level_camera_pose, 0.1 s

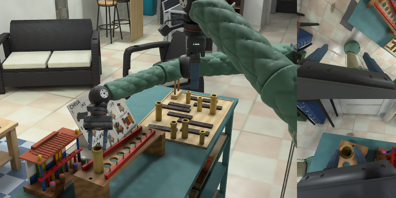R -199 766 1262, 0 73 -69, -100 0 0, 44. L 124 368 978, 0 100 0, 7 0 100, 110. Base. Camera 1003, 0 41 91, 100 0 0
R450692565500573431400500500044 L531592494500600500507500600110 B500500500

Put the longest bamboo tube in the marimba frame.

R450700565500573431400500500034
